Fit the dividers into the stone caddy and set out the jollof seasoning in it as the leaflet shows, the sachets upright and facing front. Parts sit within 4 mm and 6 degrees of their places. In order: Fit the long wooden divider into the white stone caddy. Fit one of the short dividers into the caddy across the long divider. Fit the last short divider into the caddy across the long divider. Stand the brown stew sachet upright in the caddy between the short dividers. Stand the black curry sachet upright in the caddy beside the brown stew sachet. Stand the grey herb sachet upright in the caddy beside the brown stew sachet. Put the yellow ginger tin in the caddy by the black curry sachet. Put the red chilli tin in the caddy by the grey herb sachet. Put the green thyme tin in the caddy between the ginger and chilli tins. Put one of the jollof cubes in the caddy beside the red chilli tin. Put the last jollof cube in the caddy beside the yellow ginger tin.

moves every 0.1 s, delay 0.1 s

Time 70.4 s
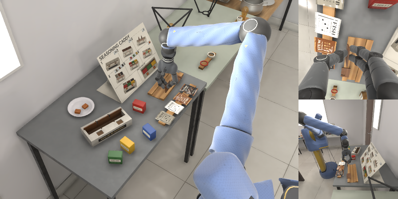C546 R524806578500600500408500538000t500488676i515512677m485510678e604675513

R455488466500480501500e478495504
R454490465500481501500e476496504
R454490465500481501500e476499505
R454491465499480502500e475501506
R454491465499480502500e472500506
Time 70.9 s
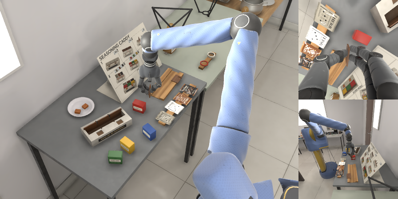C546 R496799557499600501400499498000t500488676i515512677m485510678e590670514

R454493466499481502500e469500506
R454496465499481502500
R454500465499481502500
R456504466500481502500
R459507467500481502500e461500501
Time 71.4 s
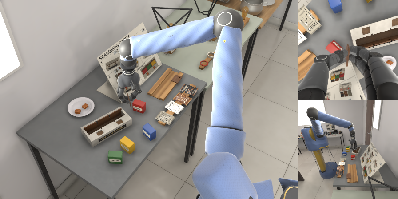C546 R470799538497600499408497461000t500488676i515512677m485510678e571669515

R465508470499484501500
R472508475499488501500
R481506483499491502500
R489503490499494502500
R497500495
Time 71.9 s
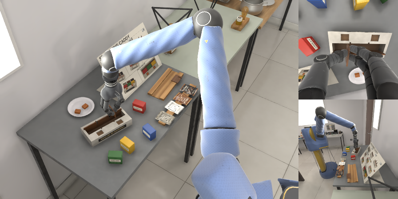C546 R454804525497600497421496439000t500488676i515512677m485510678e556668514

hold
hold
hold
hold
hold
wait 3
